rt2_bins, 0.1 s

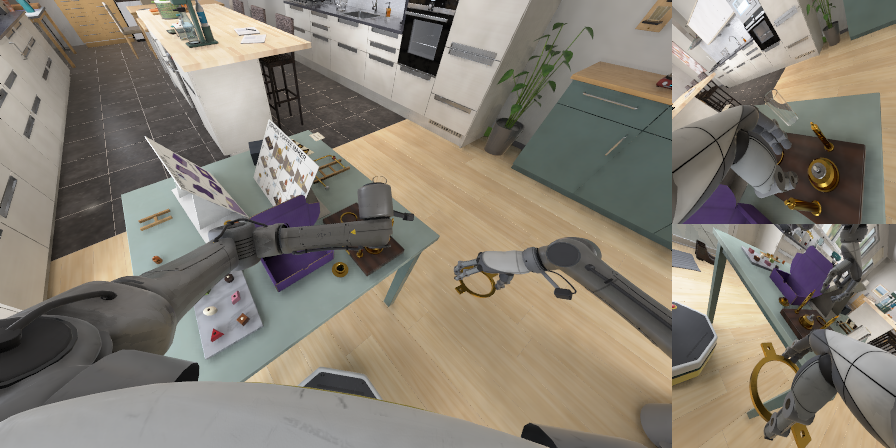R 486 -378 94, 0 0 -100, 26 97 0, 97, tips 9 -5 134, 26 108 136, 7 109 135, -11 47 60. L 609 -46 172, 1 0 -100, -100 3 -1, 36, tips 14 -25 134, 25 -77 135, 6 -77 135, -11 -44 70. Base. Camera 131 8 737, 62 9 -78, 14 -99 0

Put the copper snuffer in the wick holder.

0 128 128 128 128 128 128 52 128 128 128 128 128 128 128 128 128 128 128 128 126 139 144 128 128 128 162 128 128 128 128 128 128 128 128 128 128 128 128 128 128 128
